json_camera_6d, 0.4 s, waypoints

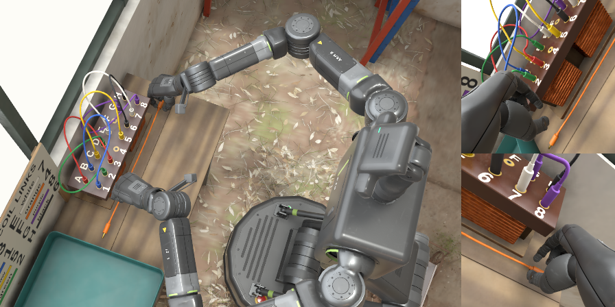R -212 -143 1588, -14 44 88, -94 -34 2, 7, tips 15 31 125, 15 63 126, 7 43 75, -10 40 66, -21 39 60. L -273 112 1400, -37 38 85, 69 73 -2, 6, tips 15 -32 124, 15 -62 125, 6 -44 74, -10 -40 66, -21 -39 60. Base. Camera 1509, 10 -34 -94
{"right": {"position": [-0.212, -0.143, 1.588], "rotation": [-0.307, 0.830, -0.465, -0.941, -0.338, 0.019], "gripper": 0.007, "thumb": [0.015, 0.031, 0.125], "index": [0.015, 0.063, 0.126], "middle": [0.007, 0.043, 0.075], "ring": [-0.010, 0.040, 0.066], "little": [-0.021, 0.039, 0.060]}, "left": {"position": [-0.273, 0.112, 1.400], "rotation": [0.623, -0.574, 0.532, 0.688, 0.726, -0.023], "gripper": 0.006, "thumb": [0.015, -0.032, 0.124], "index": [0.015, -0.062, 0.125], "middle": [0.006, -0.044, 0.074], "ring": [-0.010, -0.040, 0.066], "little": [-0.021, -0.039, 0.060]}, "base": [0.000, 0.000, 0.000]}

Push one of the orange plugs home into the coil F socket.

{"right": {"position": [-0.212, -0.143, 1.587], "rotation": [-0.308, 0.830, -0.466, -0.941, -0.338, 0.019], "gripper": 0.007, "thumb": [0.015, 0.031, 0.125], "index": [0.016, 0.063, 0.126], "middle": [0.007, 0.043, 0.075], "ring": [-0.010, 0.041, 0.067], "little": [-0.021, 0.040, 0.060]}, "left": {"position": [-0.316, 0.181, 1.437], "rotation": [0.329, -0.873, 0.360, 0.938, 0.346, -0.016], "gripper": 0.006, "thumb": [0.015, -0.032, 0.124], "index": [0.015, -0.062, 0.125], "middle": [0.006, -0.044, 0.074], "ring": [-0.010, -0.040, 0.065], "little": [-0.021, -0.039, 0.060]}, "base": [0.000, 0.000, 0.000]}
